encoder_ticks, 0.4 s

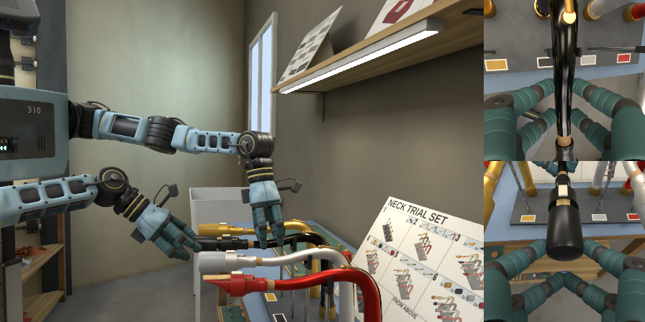R joints 52 13 -74 92 18 -57 137, 556 105 176, 65 43 -63, 55 -83 0, 29, tips 19 -22 130, 19 23 130, -19 4 125, -19 -5 125. L joints 79 13 -70 26 -106 73 -46, 701 204 191, 24 -13 -96, 51 -82 24, 12, tips 19 13 130, 19 -15 130, -19 -14 130, -19 12 130. Torso joints 827. Base. Camera 1011 -534 427, -46 88 -7, 89 46 1
2642,2195,1201,3090,2251,1402,3610,29,19,-22,130,19,23,130,-19,4,125,-19,-5,125,2952,2192,1248,2348,847,2874,1530,12,19,13,130,19,-15,130,-19,-14,130,-19,12,130,827,0,0,2048

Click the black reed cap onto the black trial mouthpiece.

2664,2169,1192,3039,2264,1423,3608,14,19,11,114,19,-27,91,-19,-25,101,-19,25,101,2944,2216,1247,2396,845,2879,1555,0,19,-17,112,19,28,98,-19,28,98,-19,-29,98,826,0,0,2048
